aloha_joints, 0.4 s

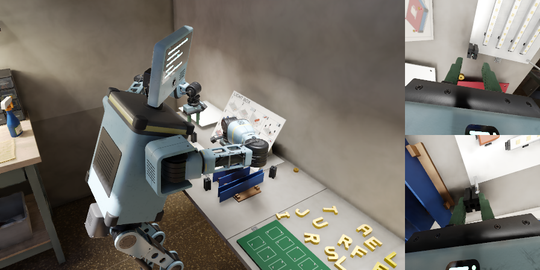R joints 108 15 -96 93 85 -84 83, 471 -18 907, 0 0 -100, 8 100 0, 27. L joints 115 59 -89 116 -88 92 -33, 440 283 990, 0 0 -100, -100 0 0, 41. Torso joints 443. Base. Camera -341 -1061 1842, 46 73 -51, 85 -53 1
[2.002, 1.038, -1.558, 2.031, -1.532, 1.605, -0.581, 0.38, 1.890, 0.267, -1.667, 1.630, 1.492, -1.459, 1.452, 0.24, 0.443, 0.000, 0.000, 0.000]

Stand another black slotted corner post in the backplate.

[1.999, 1.038, -1.560, 2.030, -1.534, 1.602, -0.582, 0.38, 1.971, 0.268, -1.609, 1.660, 1.575, -1.534, 1.465, 0.00, 0.444, 0.000, 0.000, 0.000]
